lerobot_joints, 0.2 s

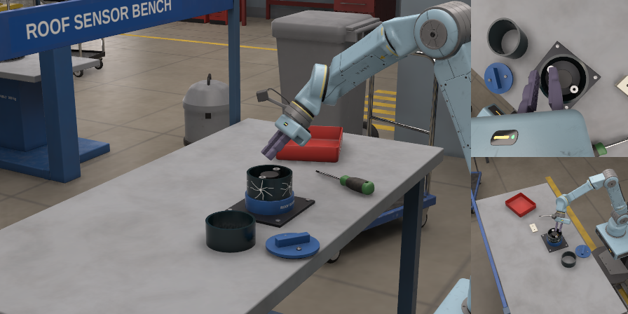R joints 6 19 -6 106 43 56 67, 593 18 146, 45 52 -72, 76 -65 0, 16. Torso joints 432. Camera -229 1456 681, 51 -80 -31, -85 -53 -1
{"j1.pos": 5.6, "j2.pos": 18.6, "j3.pos": -6.3, "j4.pos": 105.7, "j5.pos": 43.1, "j6.pos": 55.8, "j7.pos": 66.5, "grip.pos": 23, "t1.pos": 431.8}

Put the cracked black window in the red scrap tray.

{"j1.pos": 9.1, "j2.pos": 24.4, "j3.pos": -6.9, "j4.pos": 98.6, "j5.pos": 43.0, "j6.pos": 59.4, "j7.pos": 63.9, "grip.pos": 23, "t1.pos": 431.8}
